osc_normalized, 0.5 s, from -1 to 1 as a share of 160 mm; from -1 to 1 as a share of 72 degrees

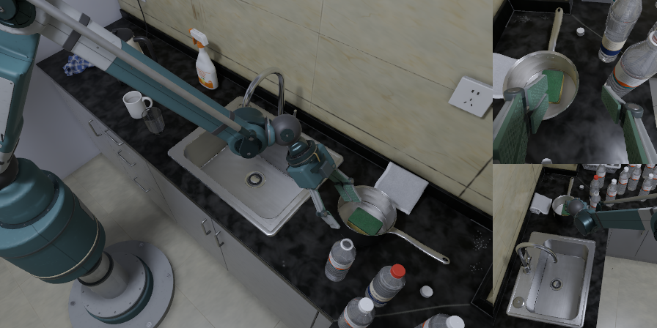R 653 -773 958, 9 -65 -75, -99 -10 -3, 94. Camera 152 -939 1850, 40 44 -80, 68 -73 -7

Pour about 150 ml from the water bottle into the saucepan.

[-0.613, 0.056, -0.109, -0.243, -0.035, 0.093, -0.21]
